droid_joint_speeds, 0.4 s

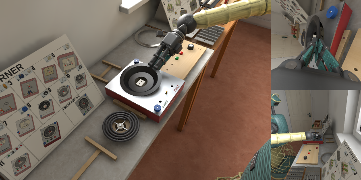R joints 122 71 51 118 -28 -39 20, 652 -213 91, 15 86 -49, -9 -48 -87, 5. Torso joints 466. Camera 355 396 664, 37 -57 -74, -83 -56 1

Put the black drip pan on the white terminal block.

[-0.05, 0.01, -0.01, 0.00, 0.02, 0.02, -0.06, 1.00, 0.000]
